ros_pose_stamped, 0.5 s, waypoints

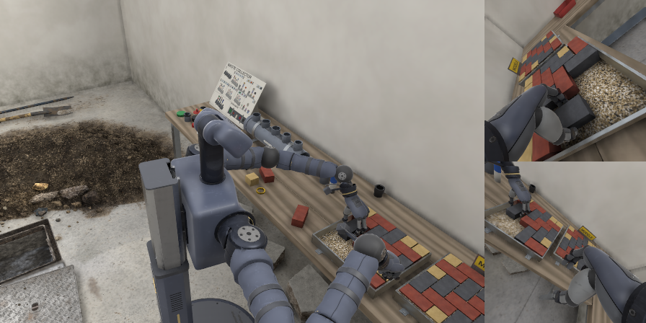R 410 -380 1011, 0 0 -100, 98 20 0, 55, tips 15 12 125, 24 82 125, 6 81 126, -10 40 66, -22 39 60. L 613 -39 824, 0 0 -100, -20 98 0, 47, tips 16 -14 125, 24 -76 126, 6 -76 126, -10 -43 56, -22 -42 51. Base. Camera -215 -871 1875, 32 76 -56, 93 -37 2
right_pose: {position: {x: 0.4095, y: -0.3797, z: 1.0114}, orientation: {x: -0.631, y: -0.776, z: -0.003, w: 0.000}}
right_gripper: {position: 0.0545}
right_thumb: {thumb_x: 0.0150, thumb_y: 0.0117, thumb_z: 0.1246}
right_index: {index_x: 0.0238, index_y: 0.0816, index_z: 0.1255}
right_middle: {middle_x: 0.0063, middle_y: 0.0809, middle_z: 0.1256}
right_ring: {ring_x: -0.0099, ring_y: 0.0399, ring_z: 0.0663}
right_little: {little_x: -0.0217, little_y: 0.0388, little_z: 0.0597}
left_pose: {position: {x: 0.6129, y: -0.0392, z: 0.8237}, orientation: {x: -0.101, y: 0.995, z: -0.002, w: 0.001}}
left_gripper: {position: 0.0474}
left_thumb: {thumb_x: 0.0158, thumb_y: -0.0138, thumb_z: 0.1247}
left_index: {index_x: 0.0239, index_y: -0.0763, index_z: 0.1256}
left_middle: {middle_x: 0.0062, middle_y: -0.0761, middle_z: 0.1257}
left_ring: {ring_x: -0.0103, ring_y: -0.0427, ring_z: 0.0559}
left_little: {little_x: -0.0219, little_y: -0.0416, little_z: 0.0507}
base: {forward: 0.0000, left: 0.0000, turn_left: 0.000}

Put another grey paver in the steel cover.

right_pose: {position: {x: 0.4102, y: -0.3795, z: 1.0111}, orientation: {x: -0.631, y: -0.776, z: 0.001, w: -0.002}}
right_gripper: {position: 0.0547}
right_thumb: {thumb_x: 0.0149, thumb_y: 0.0120, thumb_z: 0.1245}
right_index: {index_x: 0.0238, index_y: 0.0822, index_z: 0.1255}
right_middle: {middle_x: 0.0063, middle_y: 0.0815, middle_z: 0.1255}
right_ring: {ring_x: -0.0099, ring_y: 0.0398, ring_z: 0.0663}
right_little: {little_x: -0.0214, little_y: 0.0388, little_z: 0.0597}
left_pose: {position: {x: 0.6145, y: -0.0468, z: 0.8360}, orientation: {x: -0.098, y: 0.986, z: -0.133, w: 0.011}}
left_gripper: {position: 0.0554}
left_thumb: {thumb_x: 0.0148, thumb_y: -0.0112, thumb_z: 0.1247}
left_index: {index_x: 0.0239, index_y: -0.0813, index_z: 0.1256}
left_middle: {middle_x: 0.0062, middle_y: -0.0816, middle_z: 0.1257}
left_ring: {ring_x: -0.0103, ring_y: -0.0404, ring_z: 0.0622}
left_little: {little_x: -0.0214, little_y: -0.0399, little_z: 0.0567}
base: {forward: 0.0000, left: 0.0000, turn_left: -0.001}
